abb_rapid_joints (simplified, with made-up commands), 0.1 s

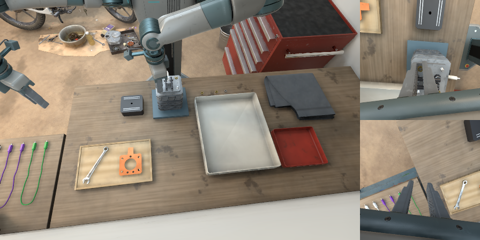R joints 124 67 -113 94 -77 98 -123, 558 -511 227, 0 0 -100, 52 85 0, 33. L joints 117 8 -105 101 -66 75 9, 509 -64 187, 0 0 -100, -98 -21 0, 12. Torso joints 671. Base. Camera 973 -44 813, -43 7 -90, 12 99 2
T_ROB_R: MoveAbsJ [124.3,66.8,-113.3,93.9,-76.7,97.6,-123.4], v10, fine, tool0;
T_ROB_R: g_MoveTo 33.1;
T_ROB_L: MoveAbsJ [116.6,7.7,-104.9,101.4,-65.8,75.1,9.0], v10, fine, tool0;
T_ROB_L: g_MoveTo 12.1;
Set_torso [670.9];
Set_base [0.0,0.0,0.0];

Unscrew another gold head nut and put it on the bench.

T_ROB_R: MoveAbsJ [124.3,66.8,-113.2,93.8,-76.7,97.7,-123.5], v10, fine, tool0;
T_ROB_L: MoveAbsJ [119.8,6.8,-109.0,100.8,-62.4,71.7,34.0], v200, fine, tool0;
T_ROB_L: g_MoveTo 0.1;
Set_base [0.0,-0.2,0.0];
